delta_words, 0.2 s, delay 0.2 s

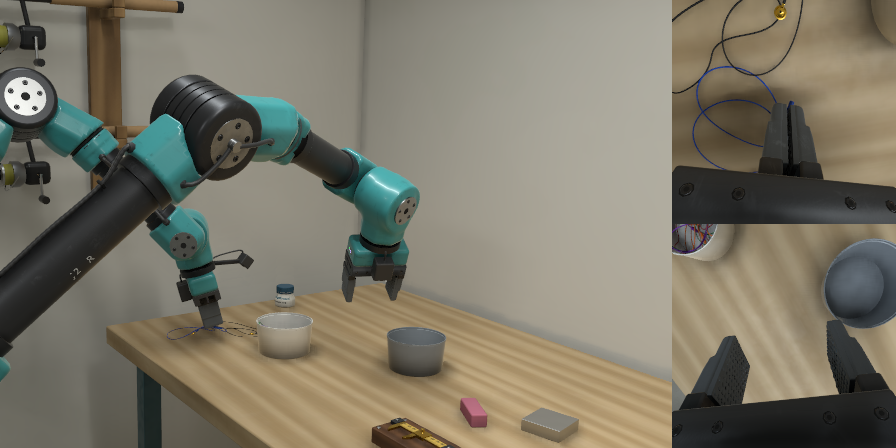R 69 356 1362, -11 91 41, 97 0 25, 70. L -237 479 1562, 25 96 7, 28 0 -96, 1. Camera 521, 0 17 98, 100 -3 0

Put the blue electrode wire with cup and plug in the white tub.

R right 0 L left 6 up 28 near 14 open 2
